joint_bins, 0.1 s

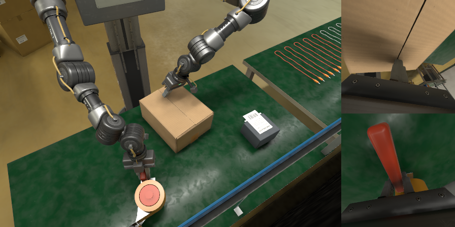R joints 51 1 -39 34 -42 -56 -92, 686 -123 70, 27 0 -96, 31 95 8, 22. L joints 80 27 -119 110 -36 -3 7, 378 78 148, -19 -45 -87, 41 -84 35, 0. Torso joints 885. Base. Camera 1019 -124 875, -57 20 -79, 35 94 -2

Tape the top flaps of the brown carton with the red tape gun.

135 122 146 112 118 131 129 0 128 128 128 128 128 128 128 0 128 128 128 128
